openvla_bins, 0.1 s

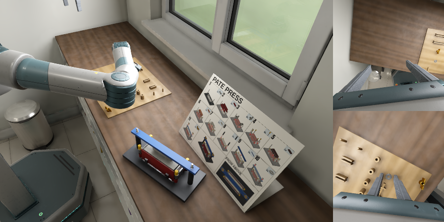R -198 -76 1219, 0 74 68, -64 52 -57, 38. L -559 -623 1416, 0 74 68, 76 44 -48, 128. Base. Camera 795, 0 -73 -68

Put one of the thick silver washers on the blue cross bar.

128 128 128 128 128 128 77 128 128 128 128 128 128 255 128 128 128
